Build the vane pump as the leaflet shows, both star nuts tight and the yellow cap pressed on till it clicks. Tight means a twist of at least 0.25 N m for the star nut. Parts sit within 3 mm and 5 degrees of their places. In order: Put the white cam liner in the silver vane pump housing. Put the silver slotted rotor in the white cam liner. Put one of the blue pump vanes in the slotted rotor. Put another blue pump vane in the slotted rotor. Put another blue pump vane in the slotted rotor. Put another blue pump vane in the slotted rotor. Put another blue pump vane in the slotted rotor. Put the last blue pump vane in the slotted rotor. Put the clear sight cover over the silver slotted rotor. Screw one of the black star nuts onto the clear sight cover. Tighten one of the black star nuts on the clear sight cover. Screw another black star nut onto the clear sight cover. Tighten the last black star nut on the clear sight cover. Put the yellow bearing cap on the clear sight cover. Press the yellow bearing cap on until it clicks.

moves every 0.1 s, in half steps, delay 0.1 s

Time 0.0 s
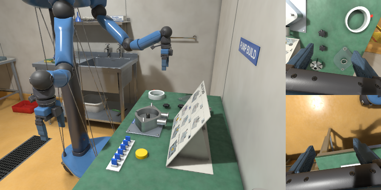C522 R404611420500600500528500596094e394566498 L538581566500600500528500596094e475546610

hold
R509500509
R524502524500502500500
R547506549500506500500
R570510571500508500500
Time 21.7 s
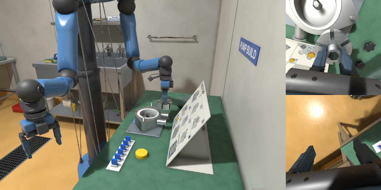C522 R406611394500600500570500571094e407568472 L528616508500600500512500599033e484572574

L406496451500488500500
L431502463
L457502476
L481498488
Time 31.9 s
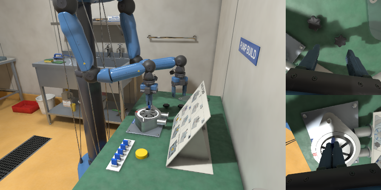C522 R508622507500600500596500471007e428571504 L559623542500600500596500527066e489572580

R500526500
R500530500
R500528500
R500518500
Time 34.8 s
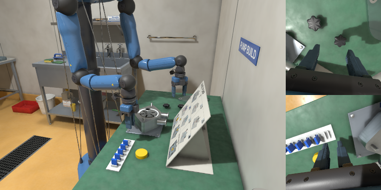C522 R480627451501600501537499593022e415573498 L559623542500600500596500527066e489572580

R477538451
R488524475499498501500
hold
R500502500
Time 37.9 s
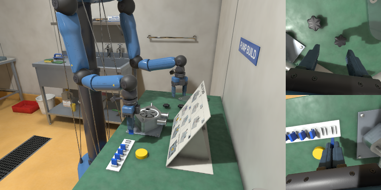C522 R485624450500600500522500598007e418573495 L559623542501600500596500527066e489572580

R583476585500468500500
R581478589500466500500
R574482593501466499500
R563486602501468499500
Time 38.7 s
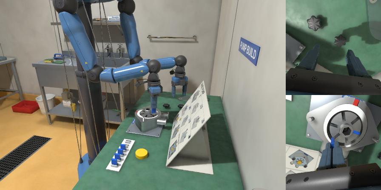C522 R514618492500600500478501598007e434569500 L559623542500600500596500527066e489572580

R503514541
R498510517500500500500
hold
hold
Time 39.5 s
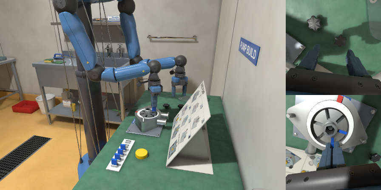C522 R514621501500600500477500597007e435569503 L559623542500600500596500527066e489572580

R500512500
R500520500
R500528500
R500530500
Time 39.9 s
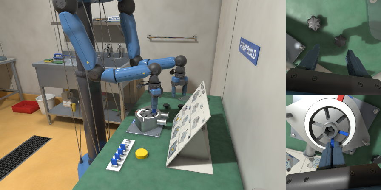C522 R515625500500600500477500597007e435569503 L559623542500600500596500527066e489572580

R499528501
R500518500
R500508500
R500502500
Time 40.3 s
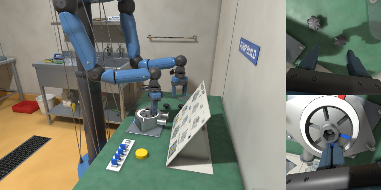C522 R515631500500600500477500597007e435569503 L559623542500600500596500527066e489572580

hold
hold
R500500500500500500511
hold
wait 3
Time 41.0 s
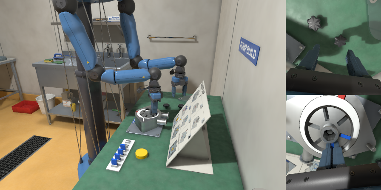C522 R515631500500600500477500597012e435569503 L559623542500600500596500527066e489572580

hold
R497488500500500500504
R497468497500502500500
R491452486500504500500
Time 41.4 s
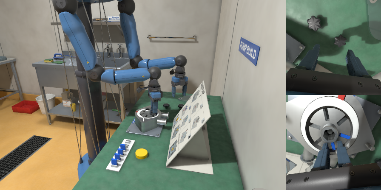C522 R514629500500600500477500597022e435569503 L559623542500600500596500527066e489572580

R480444471500508500500
R465452449500512500500
R448468424500516500500
R438488405500520500500
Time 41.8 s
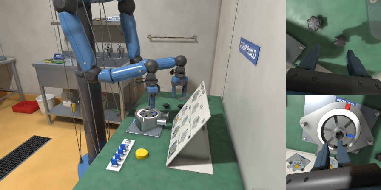C522 R509618492501600500484500599022e431570501 L559623542500600500596500527066e489572580

R432506394500524500500
R431518389499528501500
R431528389499528501500
R432534388499528501500
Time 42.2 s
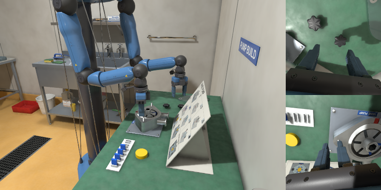C522 R494619468501600500504500600022e421572498 L559623542500600500596500527066e489572580

R433540389499528501500
R435542394499524501500
R438544399499520501500
R450542418497514500500
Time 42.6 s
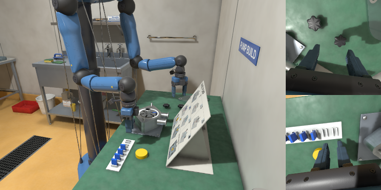C522 R479628445500600501523499597022e418573495 L559623542500600500596500527066e489572580

R467534445497508500500
R482522470499504501500
R494510489
hold
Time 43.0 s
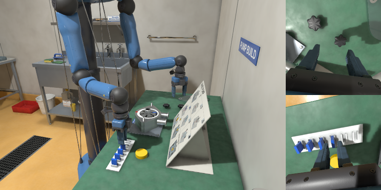C522 R473635434500600500528500596022e418572492 L559623542500600500596500527066e489572580

hold
hold
R500508500
R500516500
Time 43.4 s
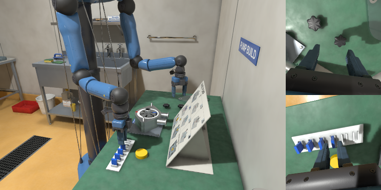C522 R473635434500600500528500596022e418572492 L559623542500600500596500527066e489572580

R500518500
R500516500500500500478
R500510500
R500504500
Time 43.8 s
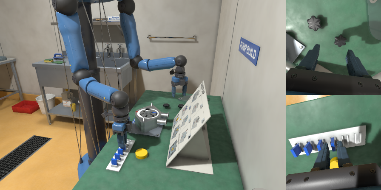C522 R473639434500600500528500596022e418572492 L559623542500600500596500527066e489572580

hold
hold
hold
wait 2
R500482500
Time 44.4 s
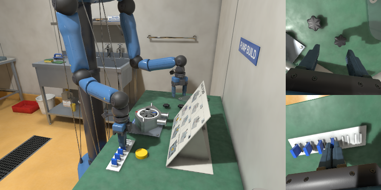C522 R473639434500600500528500596007e418572492 L559623542500600500596500527066e489572580

R500464500
R499456501
R500454506
R505460518
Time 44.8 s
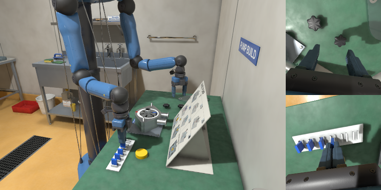C522 R473631434500600500528500596007e418572492 L559623542500600500596500527066e489572580

R511468538
R520466567500506500500
R526462590501512499500
R531462602501518499500
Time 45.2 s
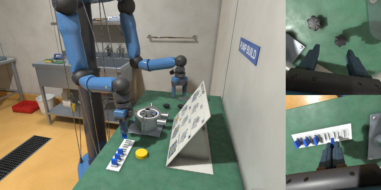C522 R476624443500600499530501595007e416573496 L559623542500600500596500527066e489572580

R534462610501526499500
R536466612503530500500
R537470610503532500500
R541476612501532501500
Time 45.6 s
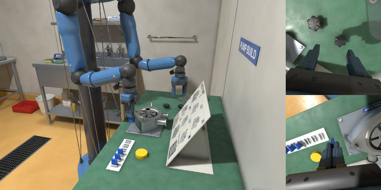C522 R483616466500600499547500588007e413573501 L559623542500600500596500527066e489572580

R541482612503532500500
R544490609501530499500
R542502602501524499500
R537520581503516500500
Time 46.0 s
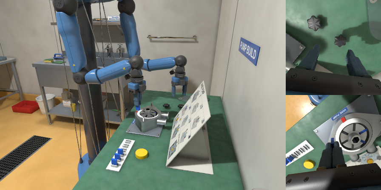C522 R492612491500600499566501575007e415573502 L559623542500600500596500527066e489572580

R528534558503510500500
R518538533501506499500
R509536514
R503520506
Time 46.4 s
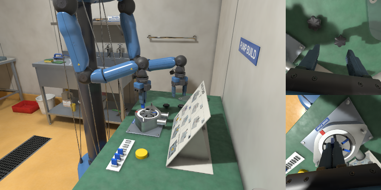C522 R498619504500600500573500569007e419573504 L559623542500600500596500527066e489572580

R500506503
R500500500
hold
hold
hold
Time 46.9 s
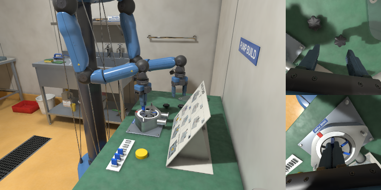C522 R499621505500600500573500569007e419573504 L559623542500600500596500527066e489572580

hold
R501498499
hold
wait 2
R499504501
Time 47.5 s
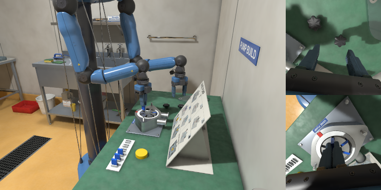C522 R499621504500600500573500569007e419573504 L559623542500600500596500527066e489572580

R499510501
R500512500
R500514500
R500520500500498500500
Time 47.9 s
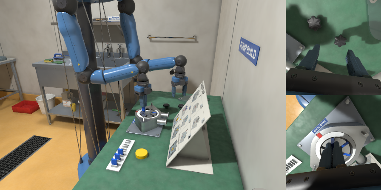C522 R499623505500600500573500569007e419573504 L559623542500600500596500527066e489572580

R500526500
R500528500
R500526500
R500518500
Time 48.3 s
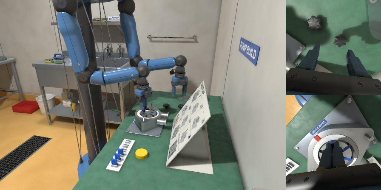C522 R499629505500600500572500569007e419573504 L559623542500600500596500527066e489572580

R500510500
hold
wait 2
R499498501500500500511
hold
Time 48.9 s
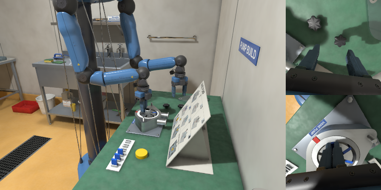C522 R499631505500600500572500569007e419573504 L559623542500600500596500527066e489572580

R500500500
hold
hold
hold
R499490499500500500504
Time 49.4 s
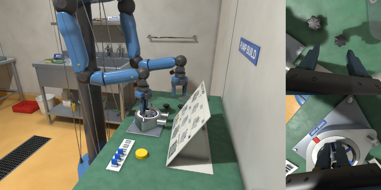C522 R499631505500600500572500569018e419573504 L559623542500600500596500527066e489572580

R499472499
R494456489500496500500
R489446474500492500500
R478448453500490500500
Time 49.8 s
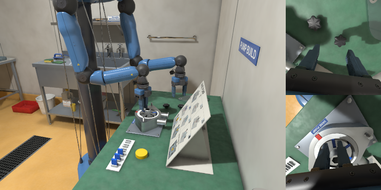C522 R498625504501600500571500570022e418573504 L559623542500600500596500527066e489572580

R470460429500486500500
R464476407499482501500
R458492393499478501500
R457506387499476501500
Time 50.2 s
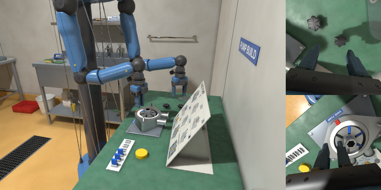C522 R492616489501600500563499577022e415573502 L559623542500600500596500527066e489572580

R459516386499476501500
R459524386499474501500
R462530385497474500500
R464534385497476500500
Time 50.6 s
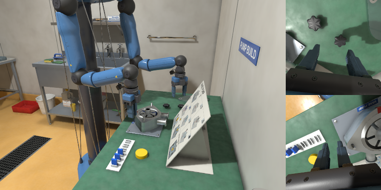C522 R483619464500600501547499588022e413573500 L559623542500600500596500527066e489572580

R463536387497478500500
R465540391499482501500
R468542399499486501500
R474540419497490500500
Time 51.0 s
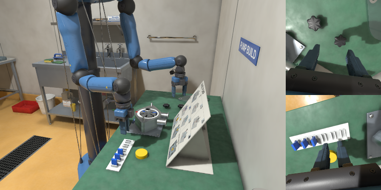C522 R475627439500600501532499595022e417573494 L559623542500600500596500527066e489572580

R484534447
R492522471
hold
hold
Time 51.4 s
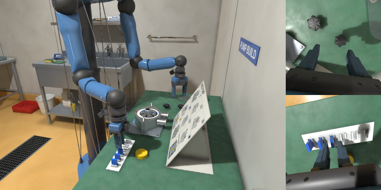C522 R471634426500600500528500596022e420571488 L559623542500600500596500527066e489572580

hold
R500508500
R500518500
R500520500
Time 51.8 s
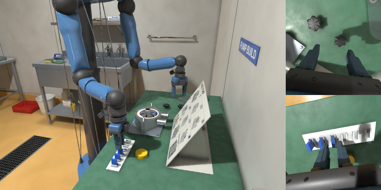C522 R471635426500600500528500596022e420571488 L559623542500600500596500527066e489572580

R500516500500500500478
R500510500
R500504500
hold
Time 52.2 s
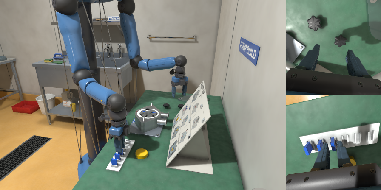C522 R471639426500600500528500596022e420571487 L559623542500600500596500527066e489572580

R500500500
hold
hold
hold
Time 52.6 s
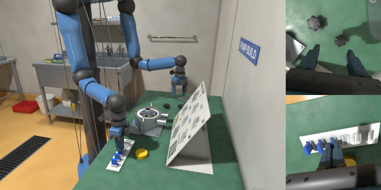C522 R471639426500600500528500596007e420571487 L559623542500600500596500527066e489572580

hold
R500480500
R500460500
R500452503
R505454510
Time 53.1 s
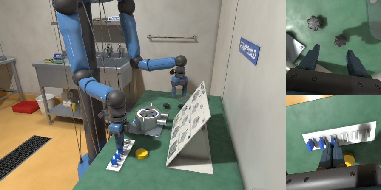C522 R471633426500600499528500596007e420571488 L559623542500600500596500527066e489572580

R517456529501502501500
R532458551501504499500
R550458576501512499500
R562456595500520500500
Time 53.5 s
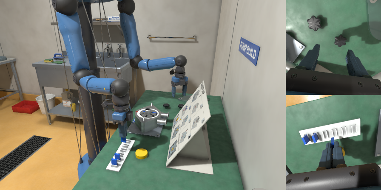C522 R476623434500600500531500595007e420572490 L559623542500600500596500527066e489572580

R568458606501524501500
R569464608503528500500
R571472609501530499500
R569480611501532499500
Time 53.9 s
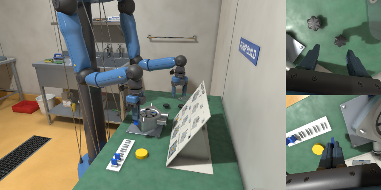C522 R493614460500600499551501586007e423572496 L559623542500600500596500527066e489572580

R571488612501530499500
R569498611503528500500
R560512597503524500500
R548526577501516499500
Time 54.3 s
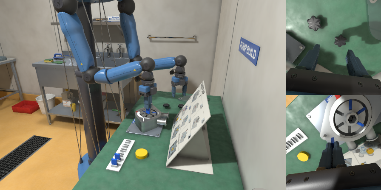C522 R506613481500600500567501574007e429571498 L559623542500600500596500527066e489572580

R532534548501510499500
R516534523501508499500
R506522508
hold
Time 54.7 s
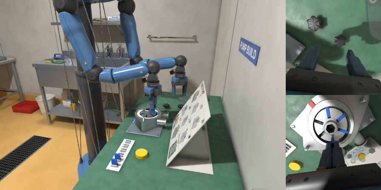C522 R512620491500600500572500569007e433570500 L559623542500600500596500527066e489572580

hold
hold
R500506500
R500510500
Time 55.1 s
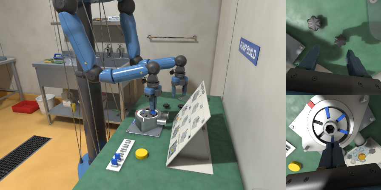C522 R512620491500600500572500569007e433570500 L559623542500600500596500527066e489572580

R497512500
R497514500
R500520500
R500526500
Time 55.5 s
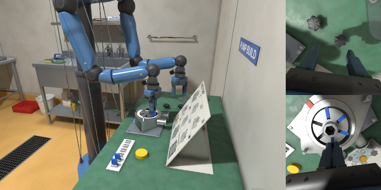C522 R512624491500600500572500569007e433570500 L559623542500600500596500527066e489572580

R500530500
R500528500
R500518500
R500508500
